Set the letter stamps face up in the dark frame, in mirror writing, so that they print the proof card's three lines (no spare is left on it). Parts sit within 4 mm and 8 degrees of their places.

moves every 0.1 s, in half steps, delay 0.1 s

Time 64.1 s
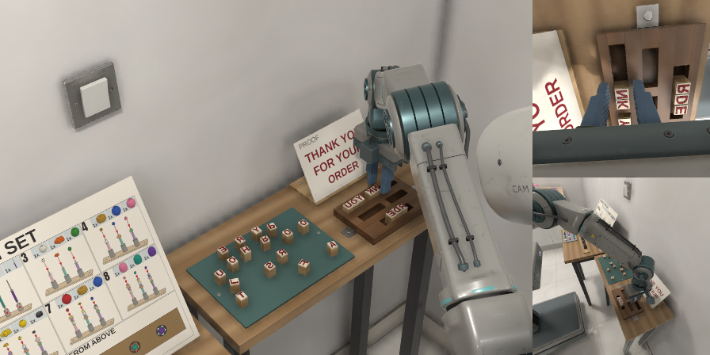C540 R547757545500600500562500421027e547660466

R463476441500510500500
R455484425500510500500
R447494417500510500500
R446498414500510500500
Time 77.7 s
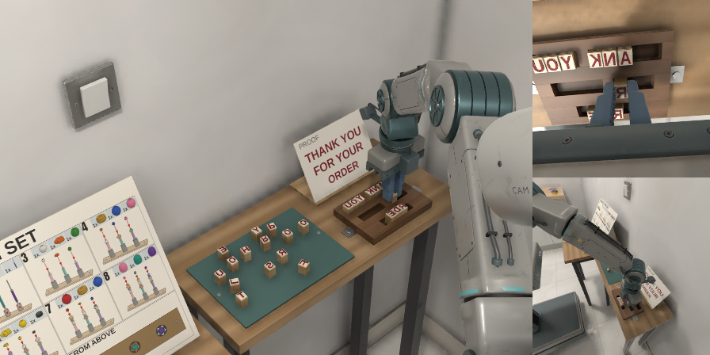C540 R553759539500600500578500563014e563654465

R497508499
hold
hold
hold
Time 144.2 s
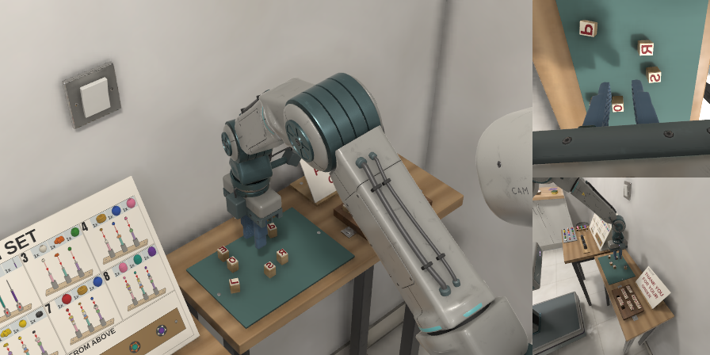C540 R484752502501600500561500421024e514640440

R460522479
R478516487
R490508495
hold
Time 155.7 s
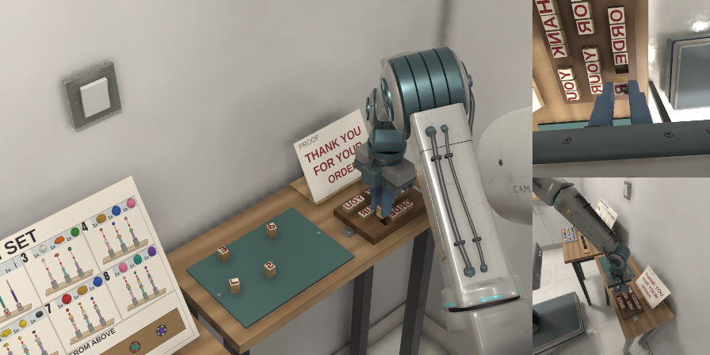C540 R546753522500600500563500422016e544639454

hold
R499504498
hold
hold
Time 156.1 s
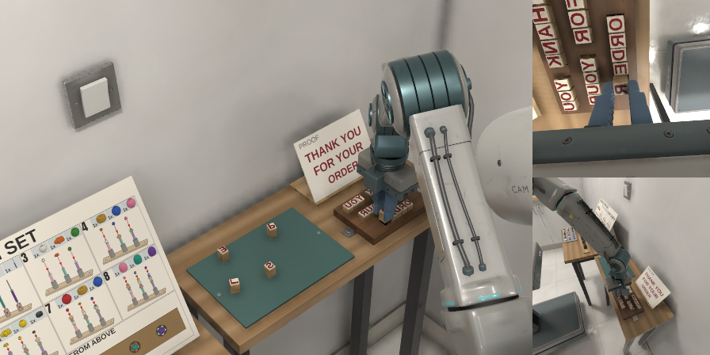C540 R547756522500600500563500422016e544641455

hold
R503504501
R505508502
R503512501
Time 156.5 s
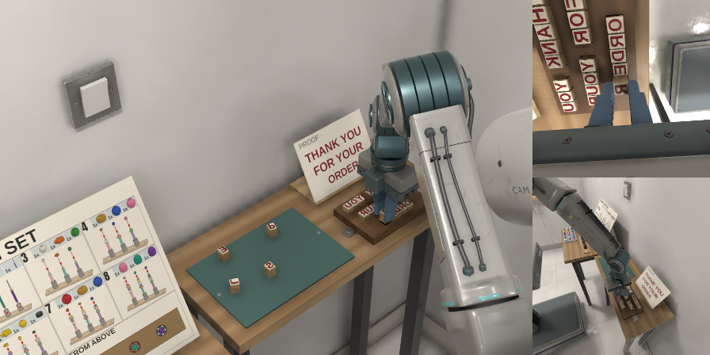C540 R547757522500600500563500422016e544641455

R500512500
R500512500
R500512500
R500510500
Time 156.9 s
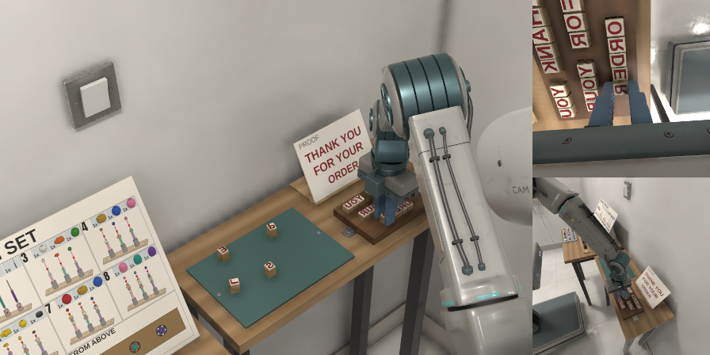C540 R547759523500600500563500422016e544643457

R500508500
hold
hold
R500502500498498501511
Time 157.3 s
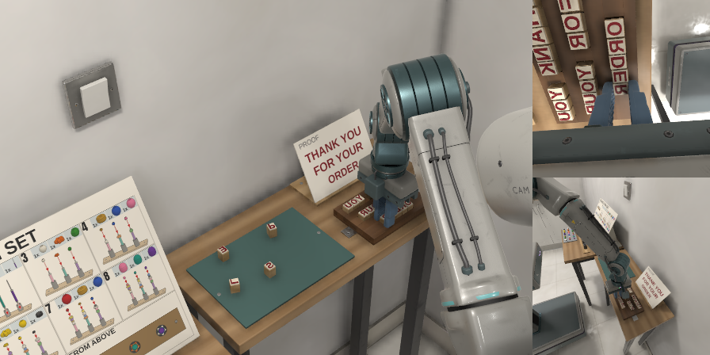C540 R547760523500600500563500422016e544644457

R500500500
R500500500500500500500
hold
hold
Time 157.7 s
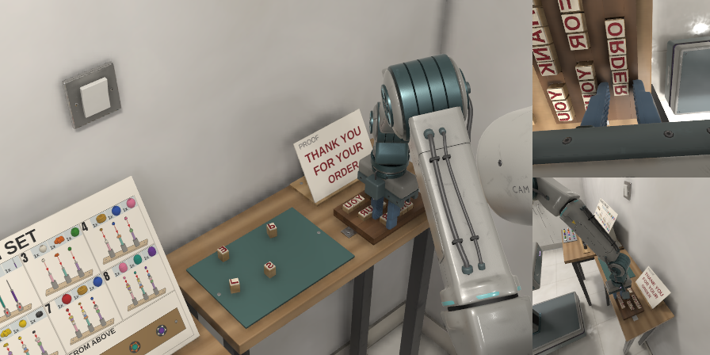C540 R547761523500600500563500422027e545644457

hold
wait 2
R500482500
R501464497
R503448490
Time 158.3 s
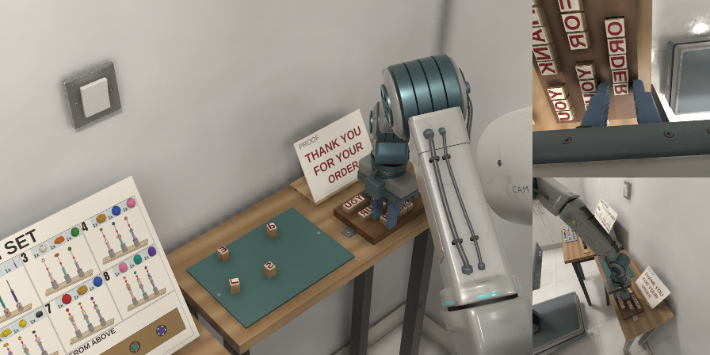C540 R547759523500600500563500422027e544643457

R505440479500500500523
R507430457
R511428434500500500540
R513436416500500500520
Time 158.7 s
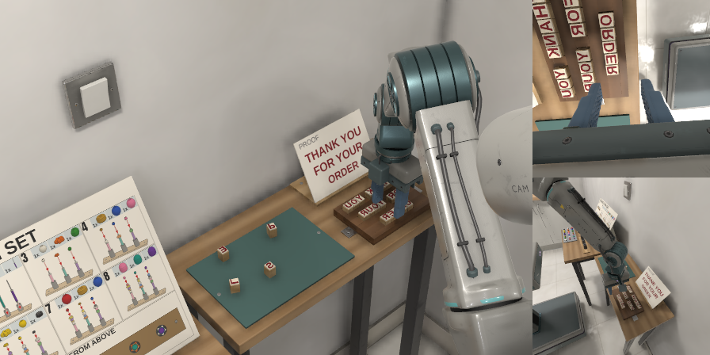C540 R548747518500600500563500422050e545634449

R516450406
R515464404
R515474411
R512484429
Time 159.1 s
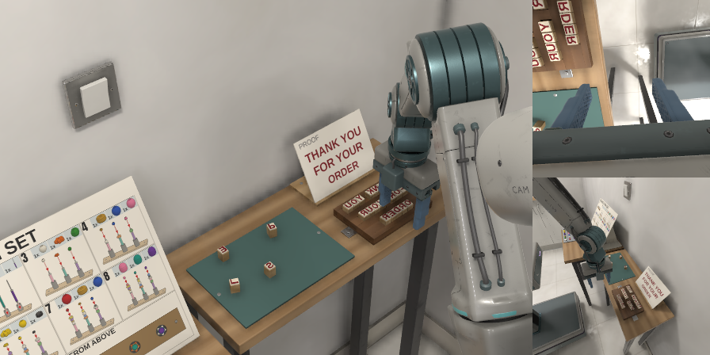C540 R551736499500600501563501422070e547619433

R509490452
R504496477
R502498493
hold
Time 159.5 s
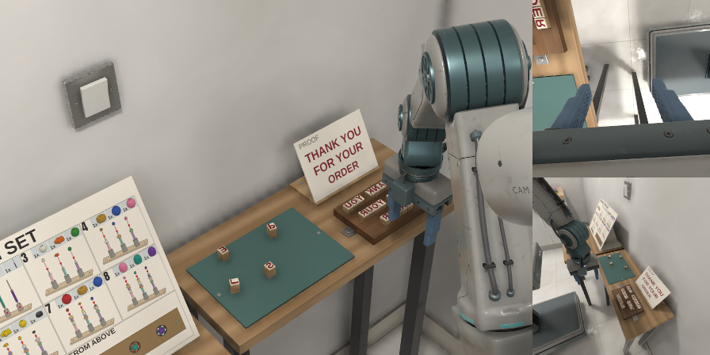C540 R553733488500600500563501422070e549614425

hold
hold
hold
hold
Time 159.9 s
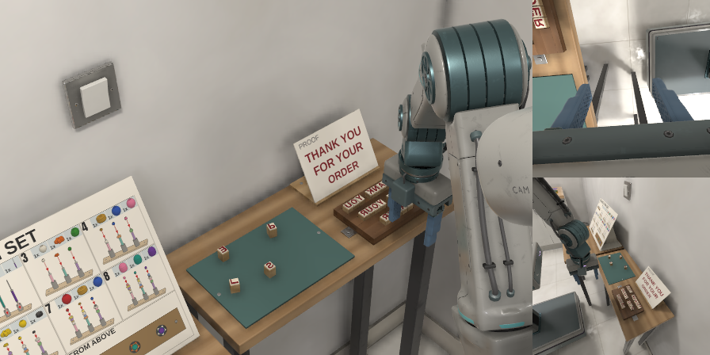C540 R553733488500600500563500422070e549614425

hold
hold
hold
hold
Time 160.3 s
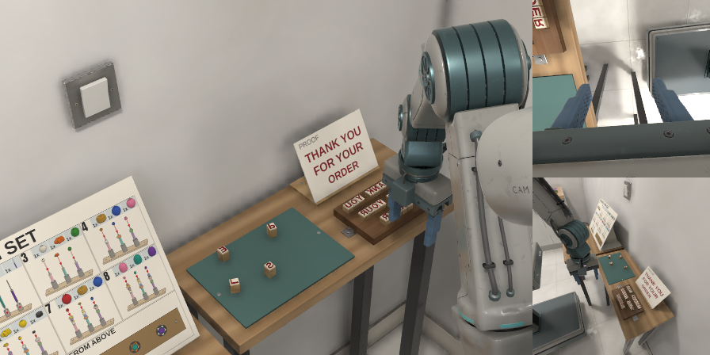C540 R553733488500600500563500422070e549614425

done
